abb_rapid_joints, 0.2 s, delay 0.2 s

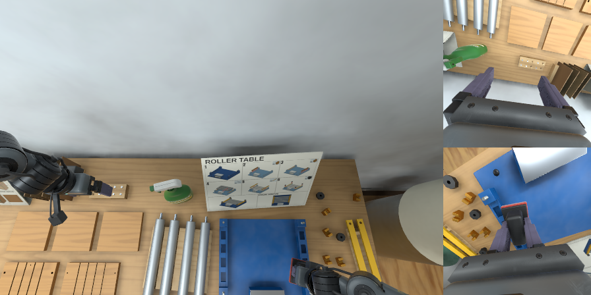R joints -25 65 -49 126 -23 -57 107, 86 -270 120, 0 0 -100, 24 97 0, 32. L joints 39 78 -53 122 -84 -15 131, 329 390 312, 0 0 -100, 0 100 0, 94. Torso joints 706. Base. Head 0 69. Camera 216 0 964, 36 0 -93, 0 -100 0
T_ROB_R: MoveAbsJ [-25.1,64.6,-49.1,125.7,-23.1,-56.8,106.7], vmax, fine, tool0;
T_ROB_R: g_MoveTo 31.6;
T_ROB_L: MoveAbsJ [38.7,77.5,-53.0,122.3,-83.9,-15.5,130.8], vmax, fine, tool0;
T_ROB_L: g_MoveTo 94.0;
Set_torso [706.4];
Set_base [0.0,0.0,0.0];
Set_head [0.1,68.7];

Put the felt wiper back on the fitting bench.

T_ROB_R: MoveAbsJ [-16.9,65.2,-39.1,118.0,-44.8,-45.6,129.1], vmax, fine, tool0;
T_ROB_R: g_MoveTo 14.6;
T_ROB_L: MoveAbsJ [38.7,77.5,-53.0,122.2,-83.9,-15.5,130.7], vmax, fine, tool0;
